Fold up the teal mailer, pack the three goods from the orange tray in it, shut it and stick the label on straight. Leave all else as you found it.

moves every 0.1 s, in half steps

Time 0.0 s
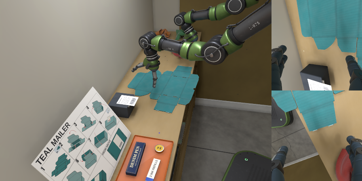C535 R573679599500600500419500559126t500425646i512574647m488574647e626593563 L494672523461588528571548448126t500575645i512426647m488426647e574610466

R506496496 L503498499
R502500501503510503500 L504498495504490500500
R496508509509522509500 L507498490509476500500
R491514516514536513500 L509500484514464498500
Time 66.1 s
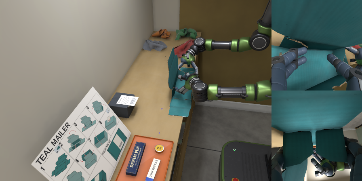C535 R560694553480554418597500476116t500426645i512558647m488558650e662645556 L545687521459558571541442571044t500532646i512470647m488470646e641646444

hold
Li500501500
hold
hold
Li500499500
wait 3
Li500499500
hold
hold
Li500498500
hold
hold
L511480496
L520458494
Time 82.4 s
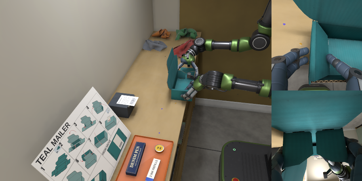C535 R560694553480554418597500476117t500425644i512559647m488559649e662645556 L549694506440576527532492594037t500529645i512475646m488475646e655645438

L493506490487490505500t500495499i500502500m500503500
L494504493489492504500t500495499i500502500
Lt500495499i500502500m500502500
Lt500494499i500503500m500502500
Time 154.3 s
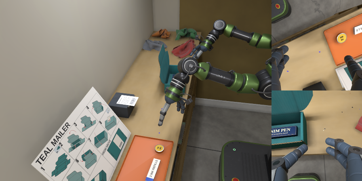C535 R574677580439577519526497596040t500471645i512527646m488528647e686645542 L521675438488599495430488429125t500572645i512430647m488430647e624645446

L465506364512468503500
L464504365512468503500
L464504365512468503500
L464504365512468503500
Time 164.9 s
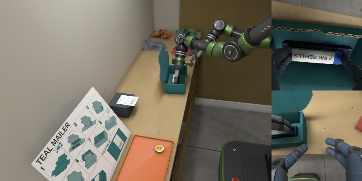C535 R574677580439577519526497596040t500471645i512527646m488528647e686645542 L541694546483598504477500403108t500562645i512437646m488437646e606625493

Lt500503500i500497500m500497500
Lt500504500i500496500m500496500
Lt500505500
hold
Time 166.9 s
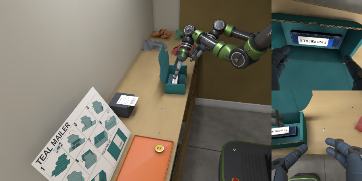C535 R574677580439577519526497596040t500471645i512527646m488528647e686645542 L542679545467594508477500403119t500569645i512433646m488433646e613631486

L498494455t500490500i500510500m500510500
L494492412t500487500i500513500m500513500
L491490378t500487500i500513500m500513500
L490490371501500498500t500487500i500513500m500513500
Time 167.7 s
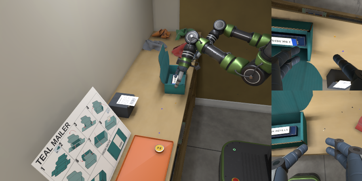C535 R574677580439577519526497596040t500471645i512527646m488528647e686645542 L539676512469595508477501403072t500545646i512456647m488456647e620642465

L480492373497500497500t500491499i500507500m500508500
L476494373t500478496i500518498m500518498
L473496374498498495500t500494500i500505500m500504500
L470498377t500507501i500496500m500496500
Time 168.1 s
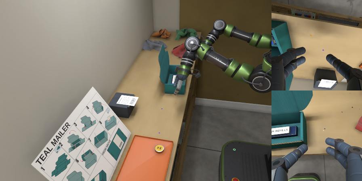C535 R574677580439577519526497596040t500471645i512527646m488528647e686645542 L535675490471595508477501403043t500528644i512469646m488469646e624644456

L470498377498500495500
L470498377498500495500i500495500
L470496377498500495500
L470498377498500495500
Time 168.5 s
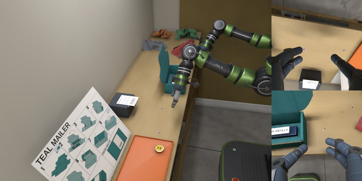C535 R574677580439577519526497596040t500471645i512527646m488528647e686645542 L529675468475596507477501403063t500541646i512461646m488461646e625645451

L470498377497500497500
L470500377495500496500
L470502377496498494500
L472504378
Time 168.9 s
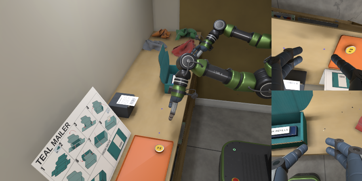C535 R574677580439577519526497596040t500471645i512527646m488528647e686645542 L523675447478597506477500403063t500541646i512460646m488461646e622644447

L472504378498500495500
L472504378498500495500
L470506377496500494500
L474506383
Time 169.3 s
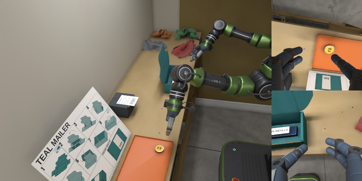C535 R574677580439577519526497596040t500471645i512527646m488528647e686645542 L518676425482598505477501403063t500541646i512460646m488461646e616643443

L482504417497500497500
hold
hold
hold
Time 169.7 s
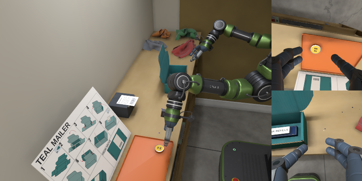C535 R574677580439577519526497596040t500471645i512527646m488528647e686645542 L515677415484599504477501403063t500541646i512460646m488461646e612642441

hold
hold
hold
L504498502
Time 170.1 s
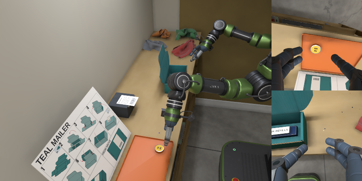C535 R574677580439577519526497596040t500471645i512527646m488528647e686645542 L515677415483599504477500403063t500541646i512460646m488461646e612642441

L503498503
hold
hold
hold
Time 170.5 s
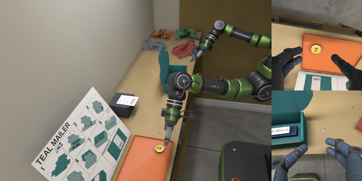C535 R574677580439577519526497596040t500471645i512527646m488528647e686645542 L516677415483599504477500403063t500541646i512460646m488461646e613642441

L480526506497500488500
L458554512495500478500
L447574516493500473500
L457574513495500478500
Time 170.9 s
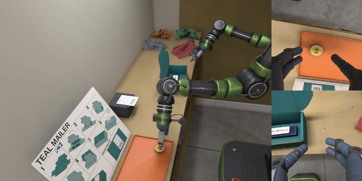C535 R574677580439577519526497596040t500471645i512527646m488528647e686645542 L509686417496600501477500403063t500541646i512460646m488461646e603638441

L474568508496500485500
L492558503
L502546501
L504534500
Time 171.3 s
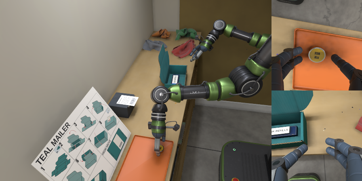C535 R574677580439577519526497596040t500471645i512527646m488528647e686645542 L507697418501600500477500403063t500541646i512460646m488461646e597635441

L502520501
hold
hold
hold
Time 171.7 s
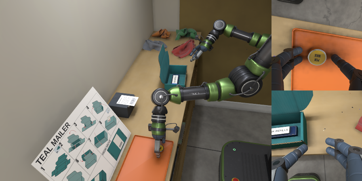C535 R574677580439577519526497596040t500471645i512527646m488528647e686645542 L507699418500600500477500403063t500541646i512460646m488461646e597635441

hold
hold
hold
Lt500495500i500505500m500505500
hold
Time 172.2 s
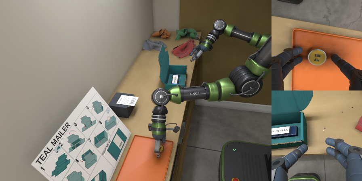C535 R574677580439577519526497596040t500471645i512527646m488528647e686645542 L507699418500600500477500403062t500540646i512461646m488461646e597635441

Lt500495500i500505500m500505500
Lt500495500i500505500m500505500
Lt500495500i500505500m500505500
Lt500495500i500505500m500505500
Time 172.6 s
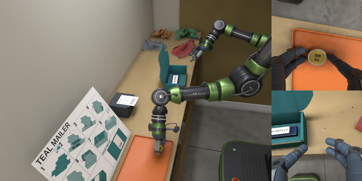C535 R574677580439577519526497596040t500471645i512527646m488528647e686645542 L507699418500600500477500403049t500534646i512467646m488468646e597635441

Lt500495500i500505500m500505500
Lt500495500i500505500m500505500
Lt500495500i500505500m500505500
Lt500494500i500505500m500505500
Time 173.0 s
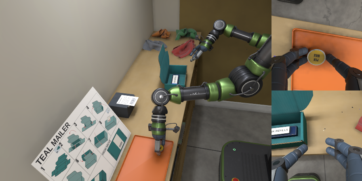C535 R574677580439577519526497596040t500471645i512527646m488528647e686645542 L507699418500600500477500403038t500528646i512473646m488473646e597635441

Lt500498500i500505500m500505500
Lt500500499i500505500m500499500
Lt500496499i500501500m500502500
Lt500492498i500502499m500504499
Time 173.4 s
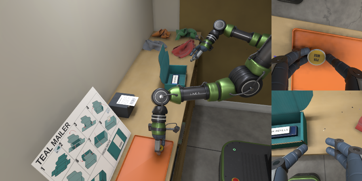C535 R574677580439577519526497596040t500471645i512527646m488528647e686645542 L507699418500600500477500403036t500528646i512476647m488474647e597635441

Lt500490498i500503499m500506499
Lt500493499
Li500505499
Lt500494498m500506498
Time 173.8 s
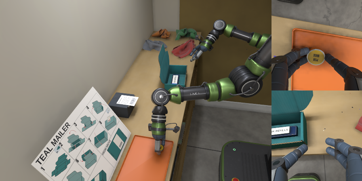C535 R574677580439577519526497596040t500471645i512527646m488528647e686645542 L507699418500600500477500403034t500526646i512475647m488474647e597635441

Lt500493498
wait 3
Lm500507498
Li500506498
Lt500492498
